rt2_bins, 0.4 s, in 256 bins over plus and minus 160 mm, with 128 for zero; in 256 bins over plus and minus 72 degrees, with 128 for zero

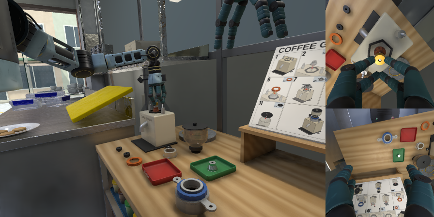R 564 -78 389, 0 0 -100, 0 100 0, 112, tips 19 -66 131, 19 66 131, -19 66 131, -19 -66 131. L 543 421 200, 6 -5 -100, 65 76 0, 17, tips 19 17 130, 19 -16 131, -19 -6 127, -19 5 127. Base. Camera 256 -387 324, 35 92 -18, 93 -36 -6

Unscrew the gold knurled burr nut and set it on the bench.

0 128 128 128 128 128 128 0 128 128 128 128 128 128 128 128 128 128 128 128 129 140 128 128 128 212 250 128 128 128 128 128 128 128 128 128 128 128 128 128 128 128
